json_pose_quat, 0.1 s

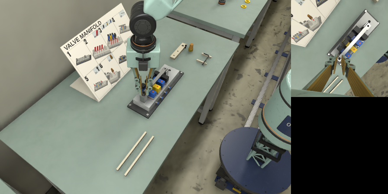R 445 -640 996, 0 0 -100, -54 84 0, 17. Camera 969 -280 1733, -52 -35 -78, -56 83 0
{"arm": {"position": [0.445, -0.640, 0.996], "rotation": [0.000, -0.283, 0.959, 0.001], "gripper": 0.017}}

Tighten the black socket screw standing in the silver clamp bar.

{"arm": {"position": [0.445, -0.640, 0.997], "rotation": [0.000, -0.453, 0.892, 0.001]}}
